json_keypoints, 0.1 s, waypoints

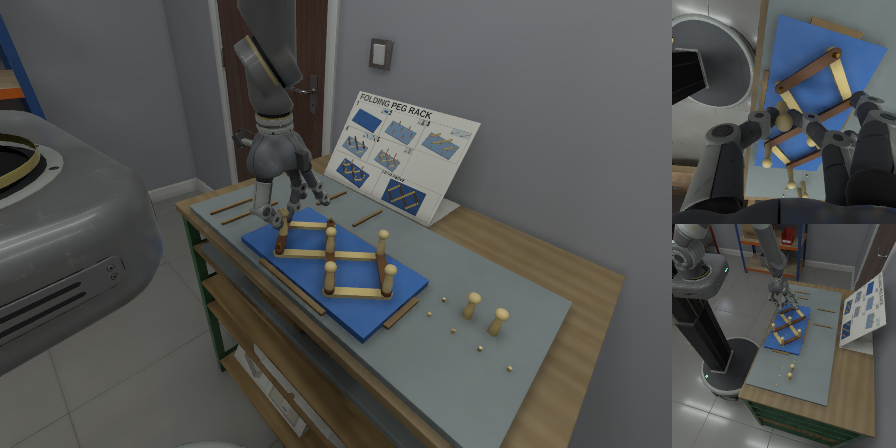R 455 83 141, 6 0 -100, 100 3 6, 7, tips 0 -17 175, 30 95 176, 0 13 177, -30 102 174. Base. Camera 67 -306 493, 69 46 -56, 59 -80 6
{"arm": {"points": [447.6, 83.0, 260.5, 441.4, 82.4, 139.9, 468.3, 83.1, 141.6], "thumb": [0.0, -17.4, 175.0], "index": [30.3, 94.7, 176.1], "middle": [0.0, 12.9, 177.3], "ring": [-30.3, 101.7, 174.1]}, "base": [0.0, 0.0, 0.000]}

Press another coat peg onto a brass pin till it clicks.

{"arm": {"points": [445.5, 87.4, 240.0, 444.2, 87.2, 119.6, 464.1, 87.7, 121.0], "thumb": [0.0, 1.5, 167.0], "index": [30.3, 94.6, 176.1], "middle": [0.0, -16.2, 161.9], "ring": [-30.3, 107.3, 170.2]}, "base": [0.0, 0.0, -0.001]}
